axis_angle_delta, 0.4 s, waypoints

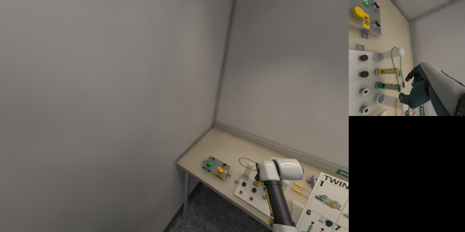R 569 -429 141, 7 -49 -87, 99 15 0, 21, tips 15 22 124, 15 72 125, 6 44 74, -10 40 66, -21 39 59. Base. Camera 83 8 719, 86 12 -49, 14 -99 0

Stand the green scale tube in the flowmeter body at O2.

position: 0.0 -0.5 -3.0; rotation: 0.10 0.19 -0.98 0.5; gripper: 2.1; thumb: 0.0 -0.1 0.0; index: 0.0 0.1 0.0; middle: 0.0 0.0 -0.1; ring: 0.0 0.0 0.0; little: 0.0 0.0 0.0
base: 0.0 0.0 0.0
